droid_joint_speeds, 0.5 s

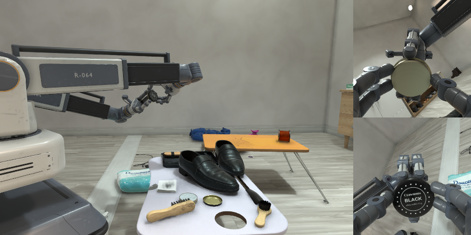R joints 8 93 193 68 -98 46, 659 -29 560, 1 92 -38, 69 -28 -67, 49, tips 0 -33 145, 12 32 146, -12 34 147. L joints 4 73 196 115 -97 -58, 655 -9 547, 7 -90 43, -72 -35 -61, 47, tips 0 32 145, 12 -32 147, -12 -32 146. Torso joints 114. Camera -79 -808 608, 75 65 -14, 66 -76 0

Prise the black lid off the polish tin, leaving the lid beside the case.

[0.04, 0.02, 0.007, 0.00, -0.05, 0.00, 0.73, 0.000, 0.000, 0.000, 0.000, 0.000, 0.000, 0.000, 0.000, 0.000, 0.00, 0.00, -0.001, 0.00, 0.00, 0.00, 0.75, 0.000, -0.009, -0.003, 0.000, 0.007, -0.002, 0.000, 0.009, 0.000, 0.000]
